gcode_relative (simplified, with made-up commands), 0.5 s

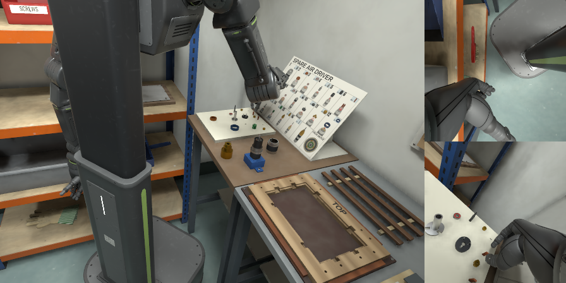R 558 -177 850, 0 0 -100, 61 79 0, 6, tips 12 25 104, 13 53 106, 6 36 63, -8 34 55, -18 33 50. L -111 273 585, -81 -5 -58, -56 -18 81, 81, tips 13 10 103, 18 -89 104, 3 -90 105, -11 -90 102, -24 -88 86. Base. Camera -521 -512 1375, 75 37 -55, 49 -87 9

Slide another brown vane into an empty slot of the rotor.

T1 G91 G1 X-0.6 Y-0.6 Z-13.4
